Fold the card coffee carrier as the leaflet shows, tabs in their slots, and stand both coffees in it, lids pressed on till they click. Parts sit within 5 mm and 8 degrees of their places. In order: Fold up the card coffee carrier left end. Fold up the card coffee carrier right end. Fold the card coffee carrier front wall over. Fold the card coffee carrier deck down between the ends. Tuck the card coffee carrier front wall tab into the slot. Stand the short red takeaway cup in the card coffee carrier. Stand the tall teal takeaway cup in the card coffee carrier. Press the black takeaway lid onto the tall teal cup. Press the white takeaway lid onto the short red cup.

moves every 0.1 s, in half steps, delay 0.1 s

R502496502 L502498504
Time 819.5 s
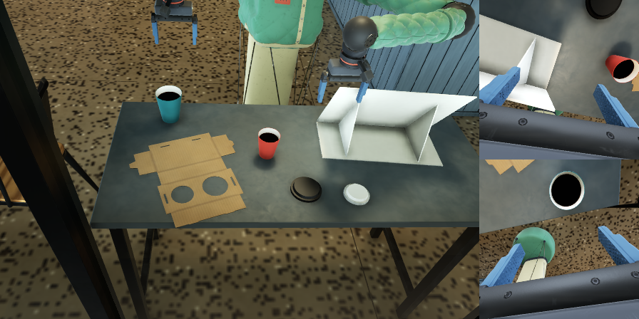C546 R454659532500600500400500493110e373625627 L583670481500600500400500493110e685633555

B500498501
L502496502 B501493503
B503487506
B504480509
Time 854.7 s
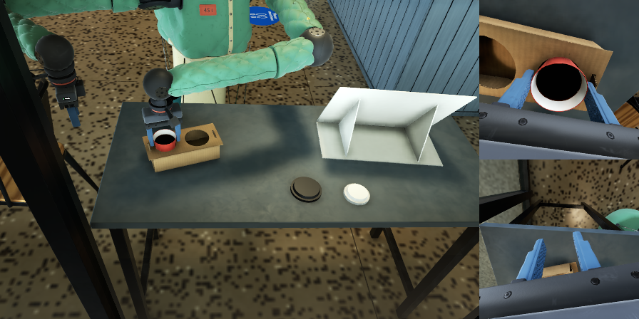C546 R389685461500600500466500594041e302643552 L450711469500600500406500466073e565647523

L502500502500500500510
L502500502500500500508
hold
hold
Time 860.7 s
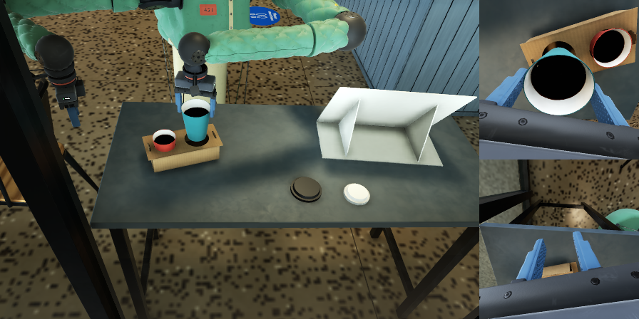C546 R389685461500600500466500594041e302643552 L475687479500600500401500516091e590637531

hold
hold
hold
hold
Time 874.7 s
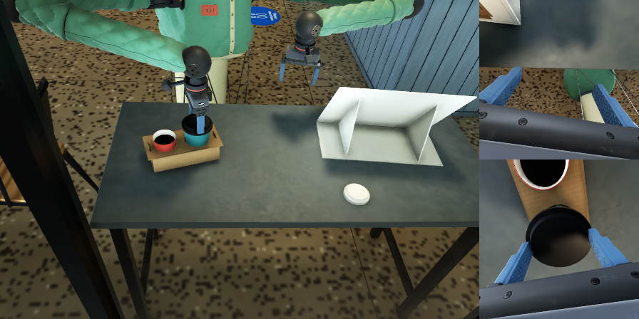C546 R475697478500600500466499594083e354614502 L561696541500600500401500516106e665644612

hold
hold
R500500502
R500506502
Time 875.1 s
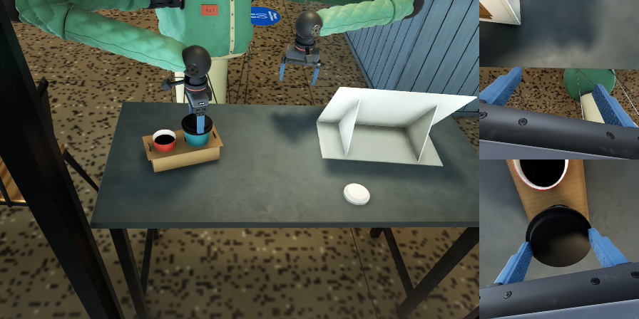C546 R475697478500600500466500594083e354614502 L561696541500600500401500516106e665644612

R500506502
R500502502500500500516
R499500504
R499498504
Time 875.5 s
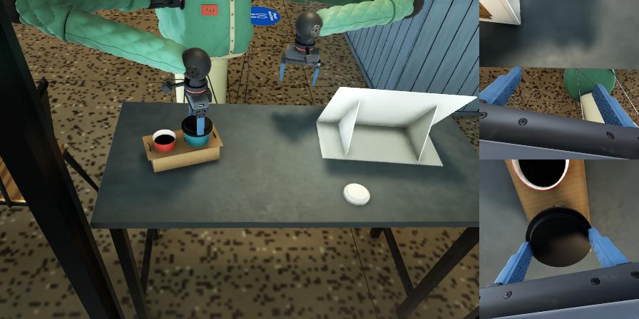C546 R475698478500600500466500594083e354615502 L561696541500600500401500516106e665644612

hold
R500496502
R502482500
R511470498
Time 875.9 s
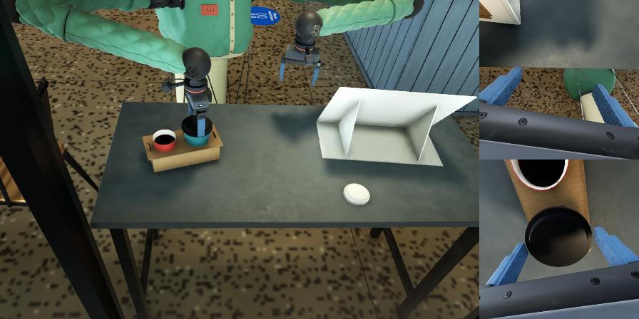C546 R475698478500600500466499594099e354615502 L561696541500600500401500516106e665644612

R539472490
R574484480500500500479e579480460
R596498473
R603510470
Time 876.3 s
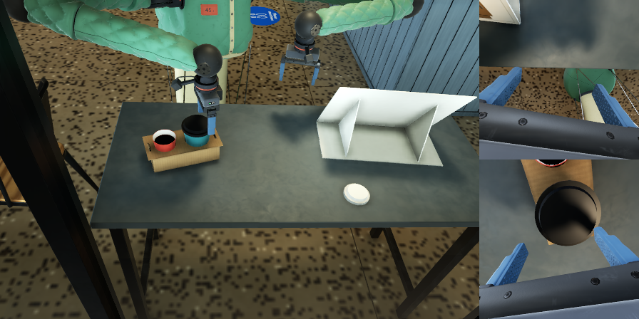C546 R485694475500600501466499594099e361612499 L561695541500600500401500515106e665644612

R603514470
R603512470e614504458
R599510471e613506464
R603512470e616512467
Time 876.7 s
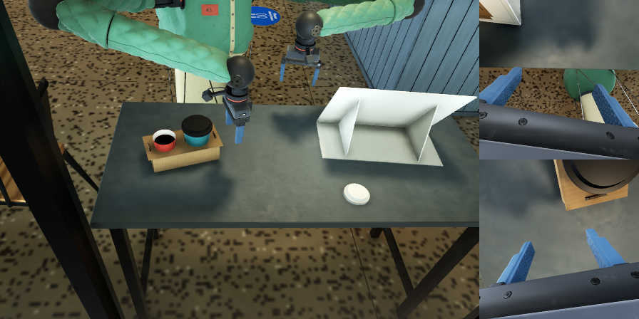C546 R507697468499600501466499594078e383611490 L561696541500600500401500516106e665644612

R601514469e611520472
R601512469e612522476
R601512469e611524480
R602512467
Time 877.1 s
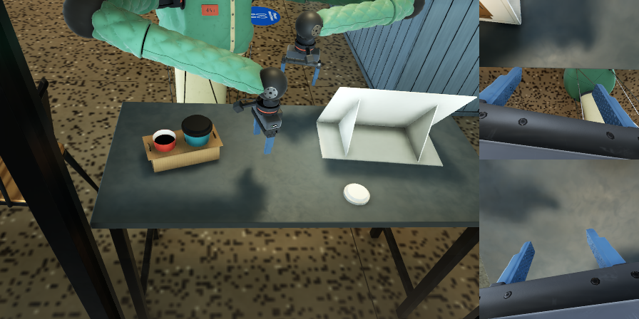C546 R529700461499600501466499594078e406612484 L561696541500600500401500516106e665644612

R600512467
R599512469
R599512469
R597512469
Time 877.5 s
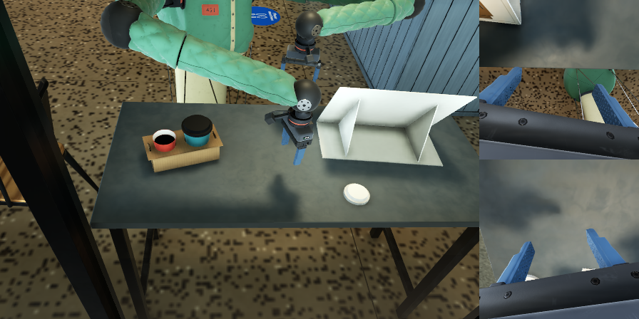C546 R551704454499600501466499594078e428617482 L561696541500600500401500516106e665644612

R597512469e621538509
R597512469
R602510468
R599512469
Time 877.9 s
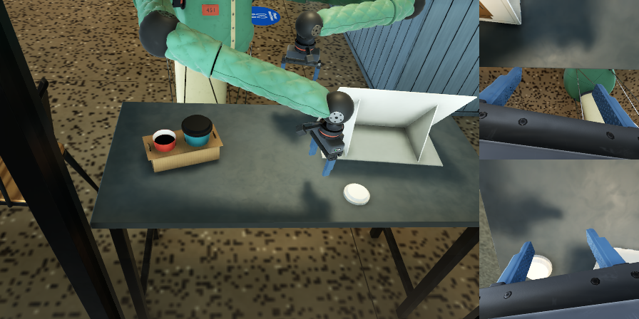C546 R573707447499600501466499594078e451623484 L561696541500600500401500516106e665643612

R597512469
R599516469
R591524471
R575534476
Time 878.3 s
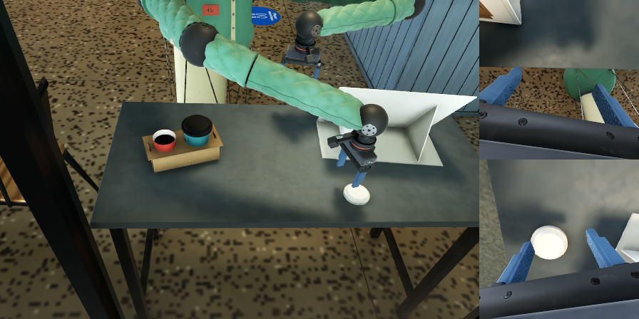C546 R595711441499600501466498594078e476632490 L561696541500600500401500516106e665643611

R540536486
R512532494
R495518497
hold
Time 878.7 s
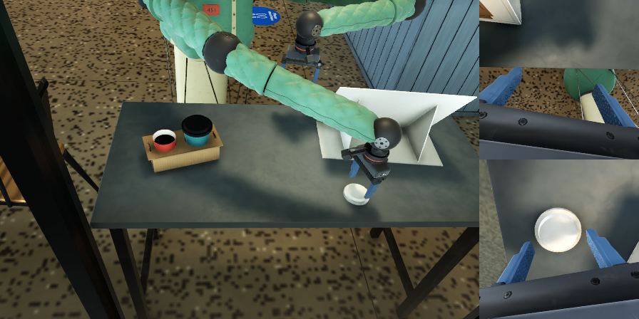C546 R603718438499600501466499594078e491642497 L561696541500600500401500516106e665643611

hold
hold
R498506500
R498514498
